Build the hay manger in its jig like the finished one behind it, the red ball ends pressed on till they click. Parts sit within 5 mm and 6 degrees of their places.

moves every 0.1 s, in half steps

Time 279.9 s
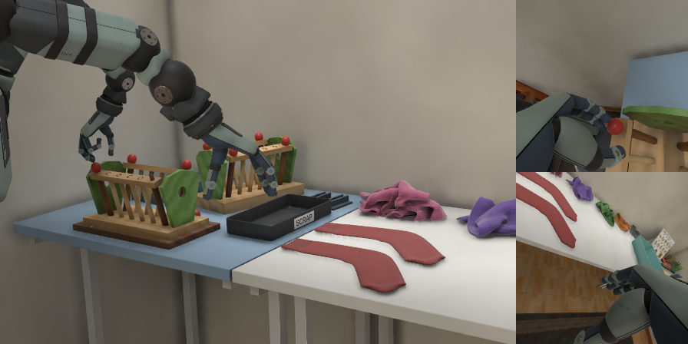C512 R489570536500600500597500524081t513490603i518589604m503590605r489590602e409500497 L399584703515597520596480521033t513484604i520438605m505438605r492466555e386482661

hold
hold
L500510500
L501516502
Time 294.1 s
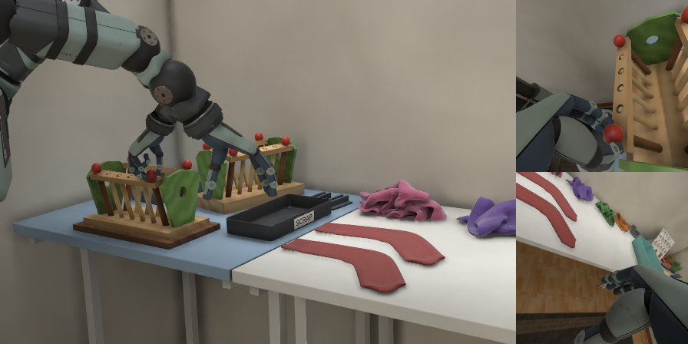C512 R489570536500600500597500524081t513490603i518589604m503590605r489590602e409499497 L433591674515596522599484505020t513479604i520445606m505448605r492465547e402493656

Lt500505500i500494500m500494500
Lt500506500i500492500m500491500r500501504
Lt500505500m500492500
Lt500502500i500497500r500501504
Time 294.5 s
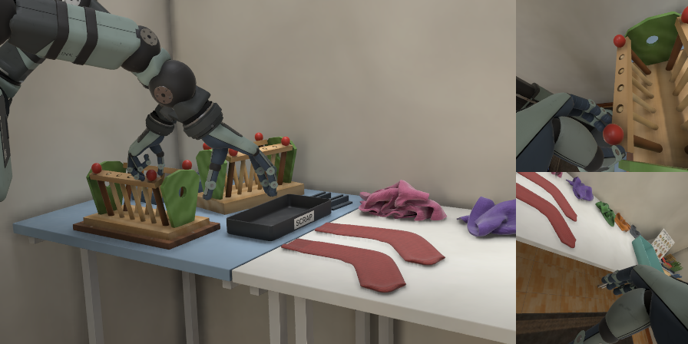C512 R489570536500600500597500524081t513490603i518589604m503590605r489590602e409499497 L433591674515596522599484505032t513484604i520439606m505440605r492465549e402493656

Lt500499500r500501505
Lr500501505
L497500500
L497498500
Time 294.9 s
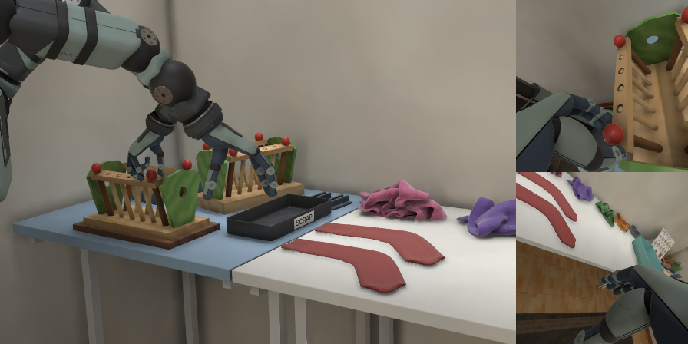C512 R489570536500600500597500524081t513490603i518589604m503590605r489590602e409499497 L433591674515596522599484505033t513484604i520438606m505438605r492467554e402493656

L496492498
L495482496
L499476498
L509478499
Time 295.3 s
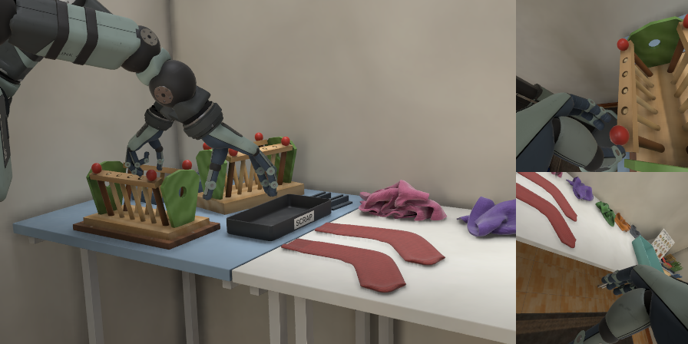C512 R489570536500600500597500524081t513490603i518589604m503590605r489590602e409499497 L433587674515596522599484505033t513483604i520438606m505438605r492467555e400491655

L518484502
L524490503498500501500
L518496502
L507500503
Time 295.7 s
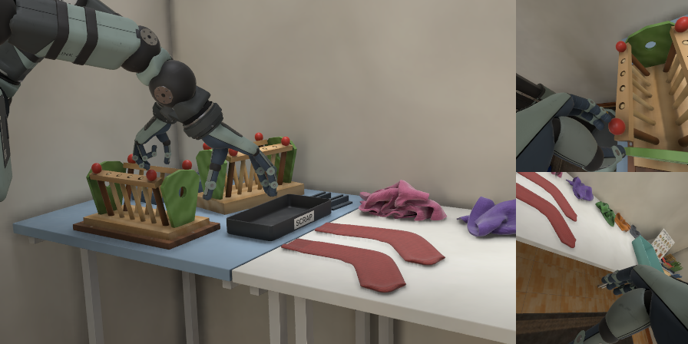C512 R490571536500600500597500524081t513490603i518589604m503590605r489590602e409499497 L437584674514597521599484505033t513483604i520438606m505438605r492467555e402492653

hold
hold
hold
L498510504
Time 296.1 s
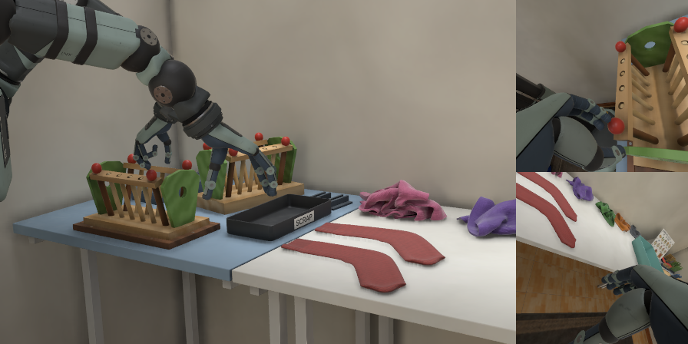C512 R489570536500600500597500524081t513490603i518589604m503590605r489590602e409499497 L437584674514597521599484505033t513483604i520438606m505438605r492467555e402492653

L500518507
L500518507
L502514503
L502518503
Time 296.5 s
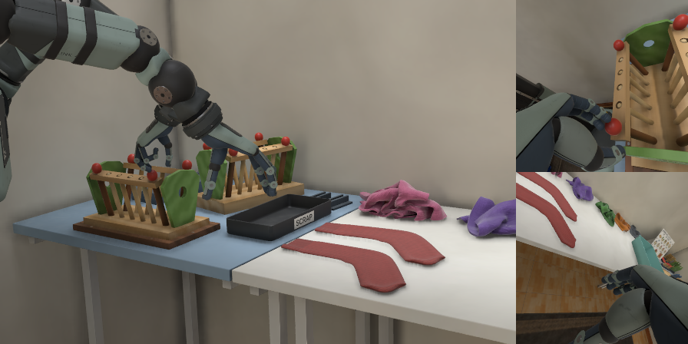C512 R489570536500600500597500524081t513490603i518589604m503590605r489590602e409499497 L438586674514597521599484506032t513483604i520438605m505439605r492467555e403494653

L505524504i499500500m500499501
L506528508i499499500
L507530510
L507534510m501497502
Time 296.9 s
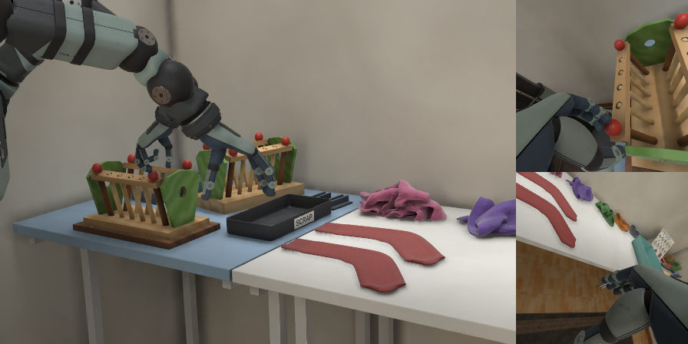C512 R489570536500600500597500524081t513490603i518589604m503590605r489590602e409499497 L438587674513597522599485506031t513483604i520439604m505440604r492467555e404495653

L508538511m501496502
L509542513i499497502m501495503
L510546515m501494504
L512546514499502496500m501493504
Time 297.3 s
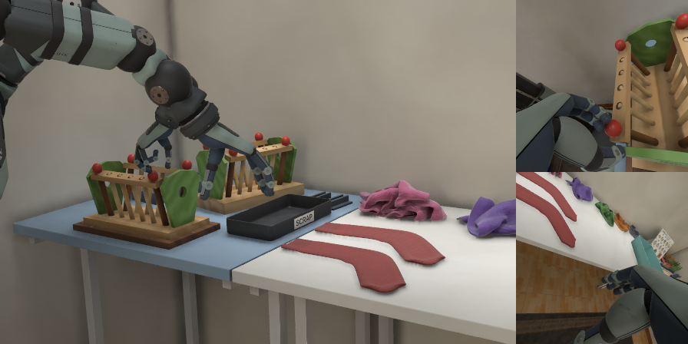C512 R488570535500600500597500524081t513490603i518589604m503590605r489590602e409499497 L437587674512597522599486507030t513483604i520440604m505441603r492467555e405496653

R507504510 L506508508498500501500t500501501i499495503m501492505
Lt500501500i499494503m502490505
hold
R496498498 Lm500499500
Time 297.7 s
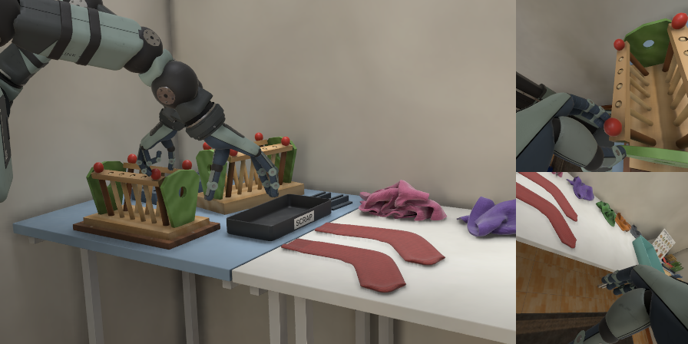C512 R490571537499600500597501524081t513490603i518589604m503590605r489590602e409499497 L439588676510597521599489507039t513484605i520432607m506433608r492467555e405497653

Li500503500m499504498
Li500505499
Li500505499m499503498
Li500504499
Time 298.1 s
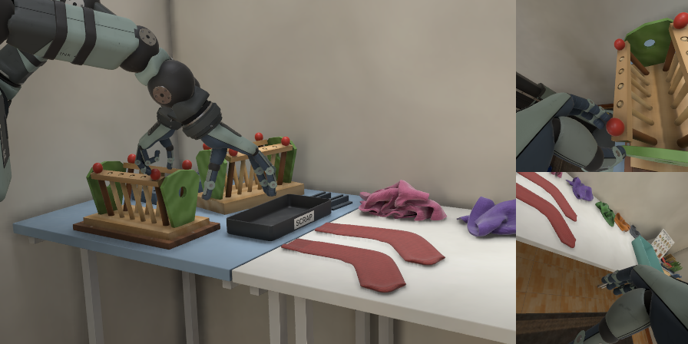C512 R489570536500600500597500524081t513490603i518589604m503590605r489590602e409500497 L438588675511597521599487507036t513484604i520435606m505436606r492467555e405496653

Li500503499
Li500503499
Li500503499
L501498502500500497500i500503500
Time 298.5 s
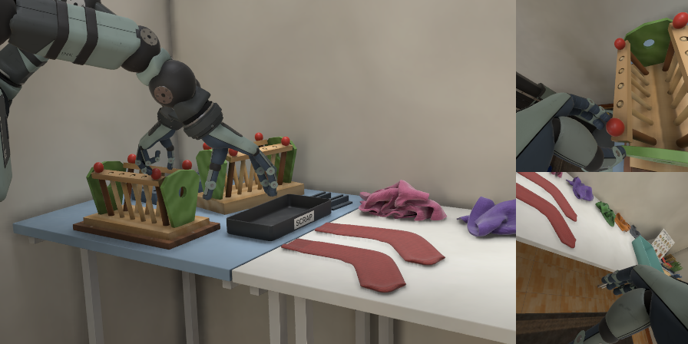C512 R489570536500600500597500524081t513490603i518589604m503590605r489590602e409499497 L438588675511597521599487507035t513484604i520436605m505437605r492467555e405496653

L506488505501502494500i500503500
L509486506501502492500
L505498507i500503500
L499510506
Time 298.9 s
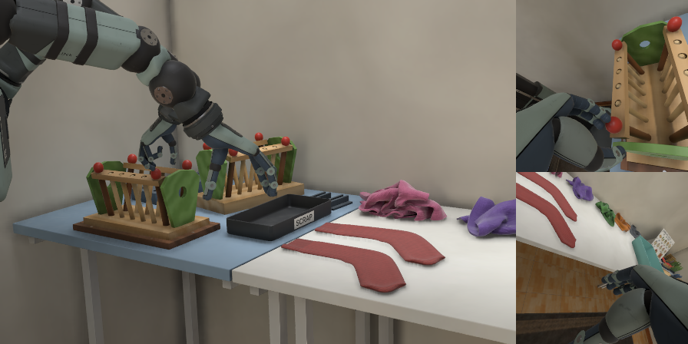C512 R489570536500600500597500524081t513490603i518589604m503590605r489590602e409499497 L440585676516596522598483506034t513484604i520438605m505437605r492467555e403494653

L496512505
L497512507
L497514510
Li500499500
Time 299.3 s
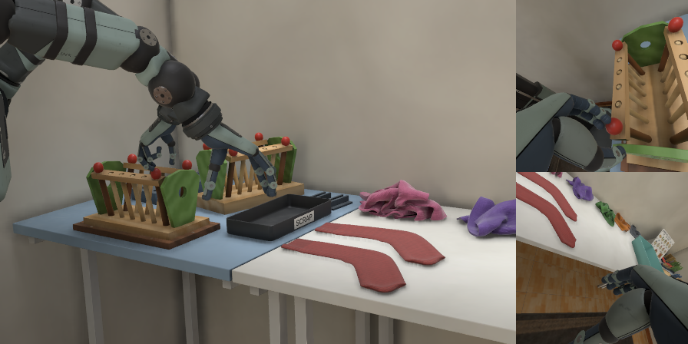C512 R489571536500600500597500524081t513490603i518589604m503590605r489590602e409499497 L439586676515596522598483506033t513484604i520440605m505437605r492467555e404495654

hold
L499508506i500497501
L497498502
L496492501i501497501
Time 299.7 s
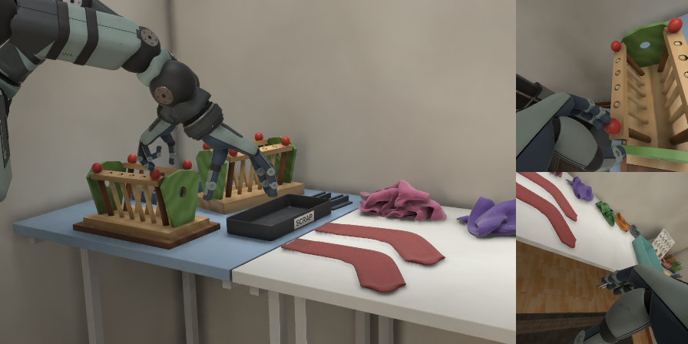C512 R490571536500600500597500524081t513490603i518589604m503590605r489590602e409499497 L439585676515596522598483506035t513484604i519438606m505437605r492467555e403494654

hold
hold
hold
hold
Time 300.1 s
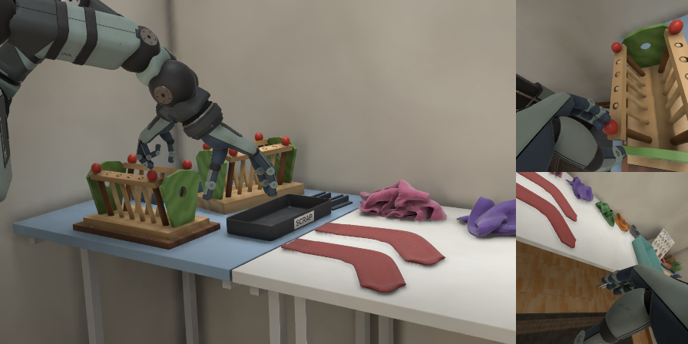C512 R489570536500600500597500524081t513490603i518589604m503590605r489590602e409500497 L439584676516596522598483506035t513484604i520437606m505437605r492467555e402493653

L496486498t500503500i500497500m500497500
L493466493t500507500i500494500m500493500
L484446484498500501500t500510500i500490500m500490500
L475430479497500502500t500512500i500489500m500489500
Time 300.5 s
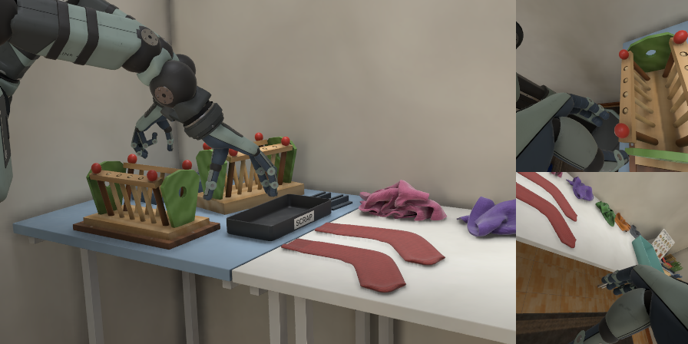C512 R490571536500600500597500524081t513490603i518589604m503590605r489590602e409499497 L437575673515597521598483506049t513491604i520430606m505429605r492467555e398489651

L467424472493500505500t500512500i500488500m500489500
L458426466489500508500t500511500i500489500m500489500
L451432462485500510500t500508500
L447440459482500513500
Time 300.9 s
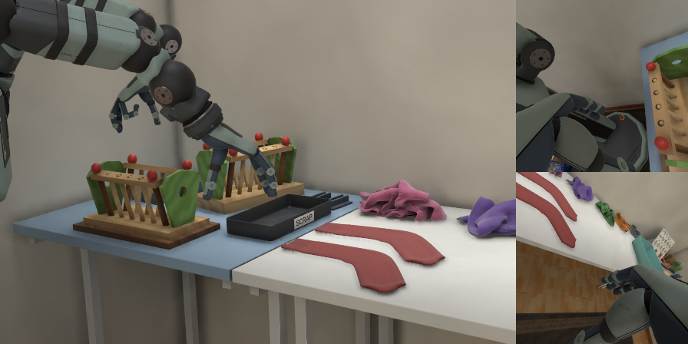C512 R489571536500600500597500524081t513490603i518589604m503590605r489590602e409499497 L428559665509599513599490507074t513504604i520417606m505417605r492467555e387481647

L445446458480500514500
L448454461482500513500
L459468470487498509500
L472482481490498507500
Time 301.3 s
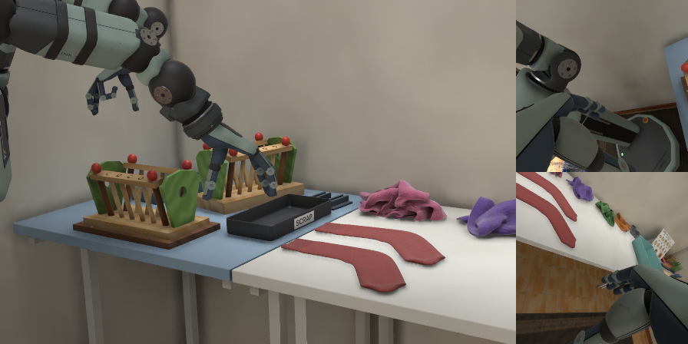C512 R489570536500600500597500524081t513490603i518589604m503590605r489590602e409499497 L418550657501600502600499508076t513505604i520417606m505417605r492467555e378476647

L484494492
hold
hold
hold
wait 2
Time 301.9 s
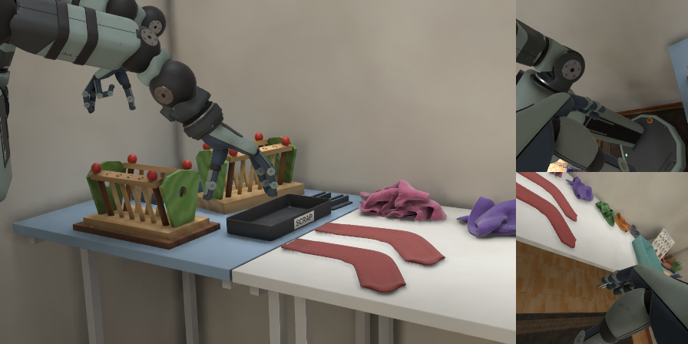C512 R490571536500600500597500524081t513490603i518589604m503590605r489590602e409499497 L417549656500600500600500508076t513505604i520417606m505417605r492467555e377476648

hold
L497504502
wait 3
L506506508503502498500t500496500i500502500m500504500
L519512516507502495500t500493500i500506500m500507500
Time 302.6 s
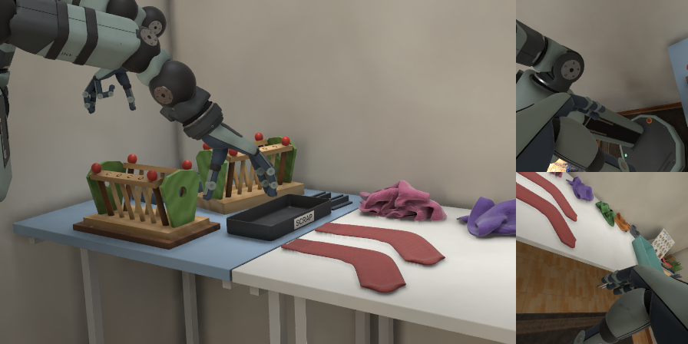C512 R489571536500600500597500524081t513490603i518589604m503590605r489590602e409500497 L418549657501600501600499508074t513504604i520417606m505417605r492467555e377476647

L536530526513500491500t500490500i500509500m500510500
L550548536518502487500t500489500i500510500m500511500
L552562542519502489500t500488500i500510500m500511500
L549570541517502490500t500488500i500510500m500512500
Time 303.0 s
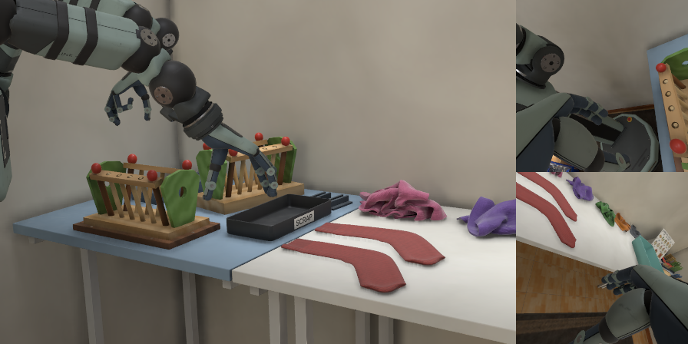C512 R489571536500600500597500524081t513490603i518589604m503590605r489590602e409500497 L427557663507599511600492506054t513494605i520427606m505428605r492467555e387481646

L540574535513500491500t500495500i500510500m500505500
L530576532511500492500t500497500i500503500m500505500
L523578528t500498500i500504500
L516576523504500495500t500497499i499503499m500503499
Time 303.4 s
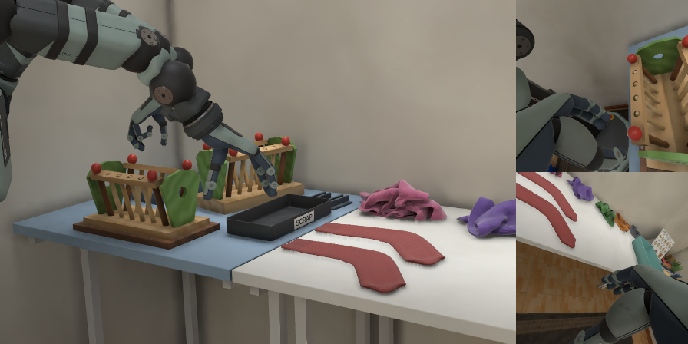C512 R489571536500600500597500524081t513490603i518589604m503590605r489590602e409499497 L436575671512597521599486505037t513486605i520436606m505437605r492467555e398489650

L509562516t499500500i500502500m500501500
L504546512t500499500i500501500
L499524506
L498508501
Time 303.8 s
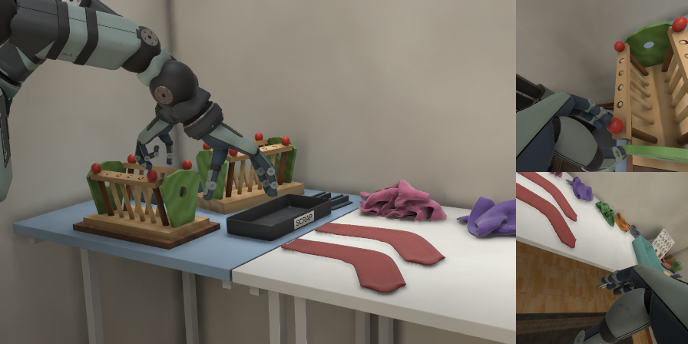C512 R490571536500600500597500524081t513490603i518589604m503590605r489590602e409500497 L438585674514597521599485505034t513484604i520438606m505438605r492467555e403494654

hold
hold
L496510505
L496516508
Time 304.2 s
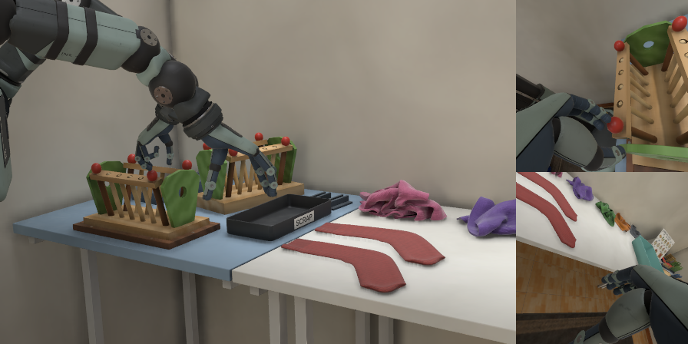C512 R489571536500600500597500524081t513490603i518589604m503590605r489590602e409500497 L438585674514597521599485505033t513484604i520438606m505438605r492467555e403494654

L495512506
L495508506i500499500
L495510506
hold
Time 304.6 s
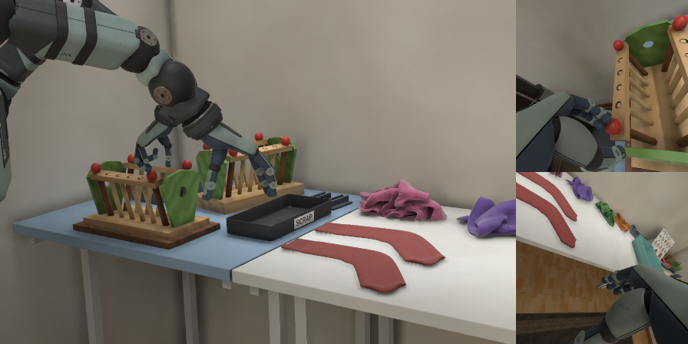C512 R489571536500600500597500524081t513490603i518589604m503590605r489590602e409499497 L437586675514597522599485505033t513484605i520439605m505439605r492467555e403494655

L499510506m501499500
L499508506
L497498502
L497490500i499498500m500499501
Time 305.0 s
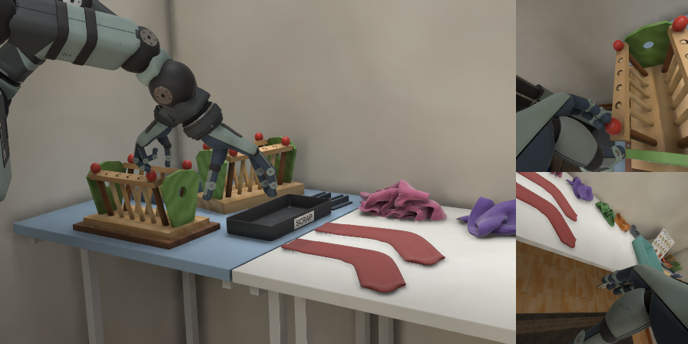C512 R489571536500600500597500524081t513490603i518589604m503590605r489590602e409500497 L437586675513597521599485505033t513484605i520438605m506438605r492467555e403494655

L496490498i499499500
Li500501500
Li500501500m500501500
hold
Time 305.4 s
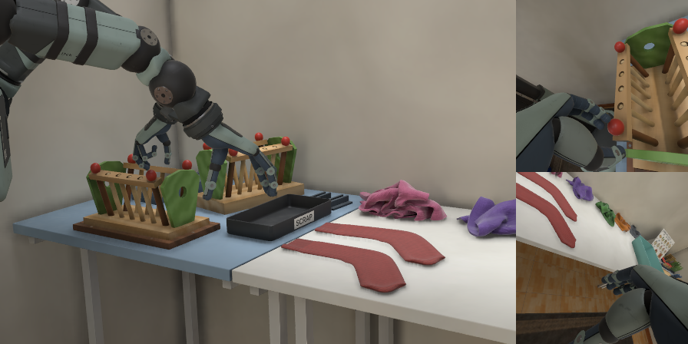C512 R489570536500600500597500524081t513490603i518589604m503590605r489590602e409500497 L437585674514597521599485505034t513484605i520438605m505437606r492467555e402493655

hold
hold
hold
L498500501
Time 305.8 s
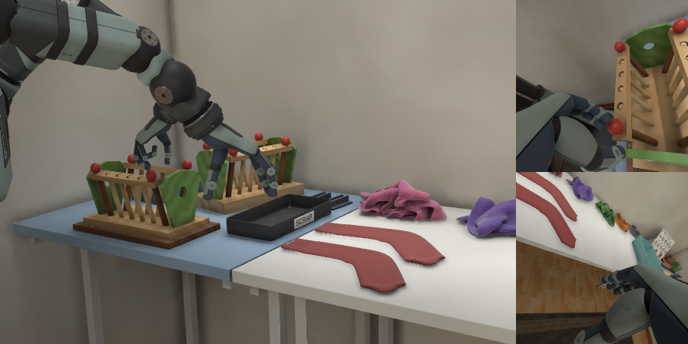C512 R490571536500600500597500524081t513490603i518589604m503590605r489590602e409500497 L437585674514597521599485505033t513484605i520438605m505438606r492467555e402493655

hold
hold
hold
L499510506
L499518506
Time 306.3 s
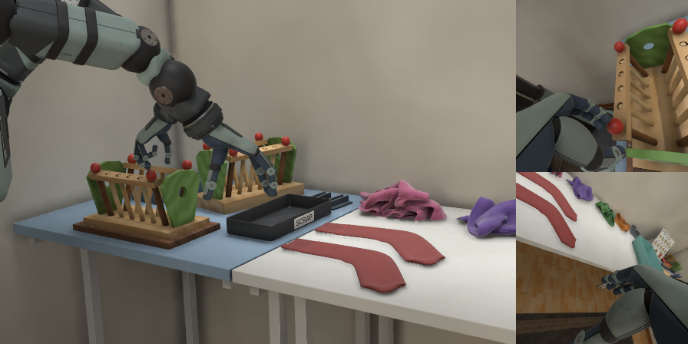C512 R489571536500600500597500524081t513490603i518589604m503590605r489590602e409500497 L437585675514597521599485505033t513484605i520438605m505438606r492467555e402493655

L501516504
L501510502
L501510502m500499500
L501512502
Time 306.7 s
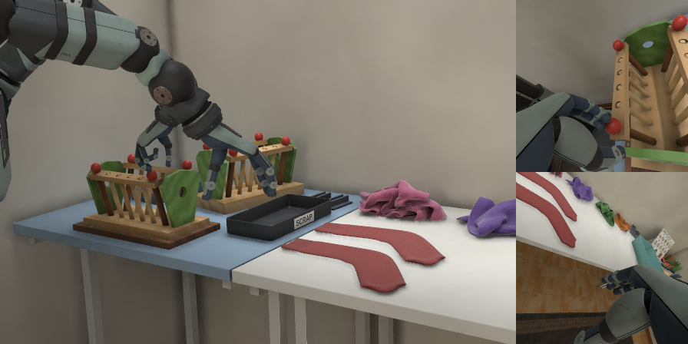C512 R489571536500600500597500524081t513490603i518589604m503590605r489590602e409499497 L438586675514597521599485505033t513484605i520438605m505439605r492467555e404495655

Lm500498500
L500510503
L498500501i501500500
L497490500m500498501
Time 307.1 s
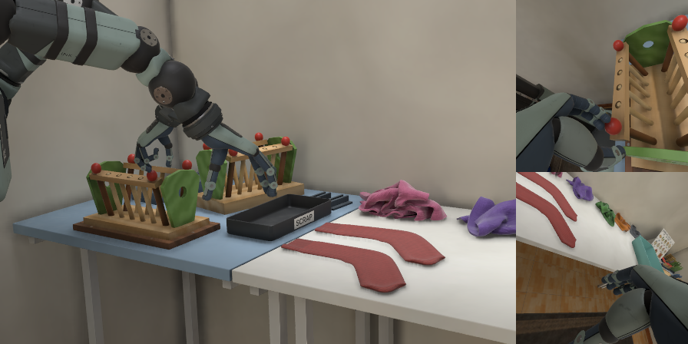C512 R489571536500600500597500524081t513490603i518589604m503590605r489590602e409499497 L438586674513597521599485505033t513484605i520438605m505438605r492467555e404495655

hold
L494496499m500501500
Li499500500m500501500
hold
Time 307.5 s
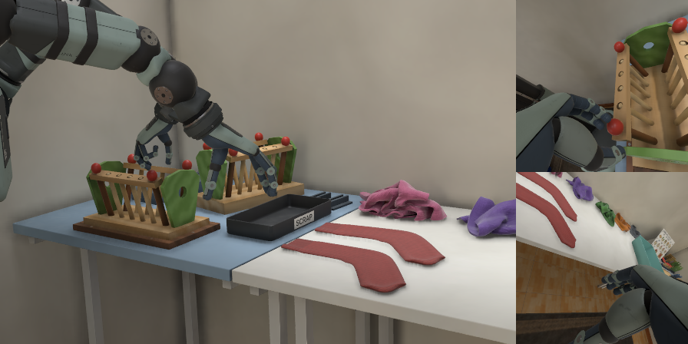C512 R489570536500600500597500524081t513490603i518589604m503590605r489590602e409500497 L438585674514597521599485505033t513484605i520438605m505438605r492467555e402494654

hold
L500510503
L500516503502500499500
L498514504
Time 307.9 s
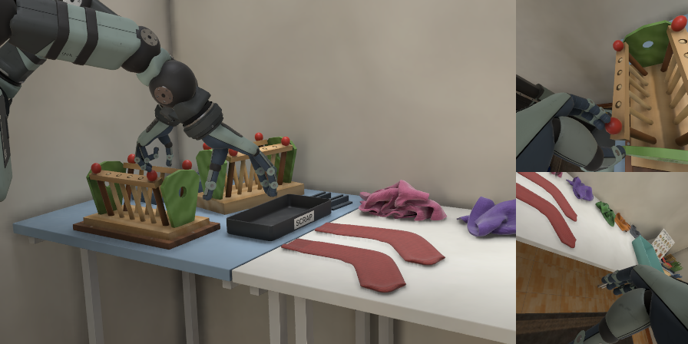C512 R490571536500600500597500524081t513490603i518589604m503590605r489590602e409500497 L438586674514597522599485505033t513484605i520438605m505438605r492467555e403494655

hold
L496510505
hold
L499510506i501499501
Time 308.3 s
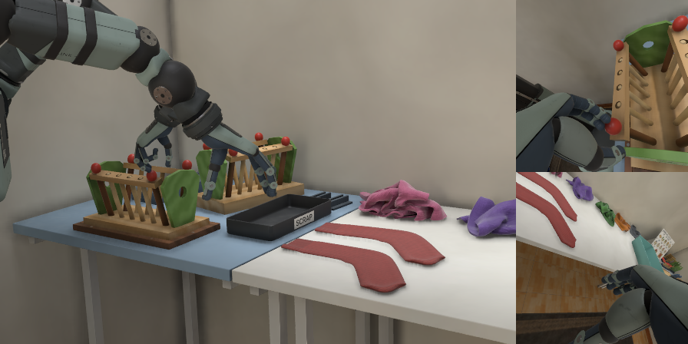C512 R489571536500600500597500524081t513490603i518589604m503590605r489590602e409499497 L437586674514597522599485505032t513484605i520439605m505439605r492467555e403494655

L501508504
L498500501i501498501
L496490501m500499500
L496490501i500499500
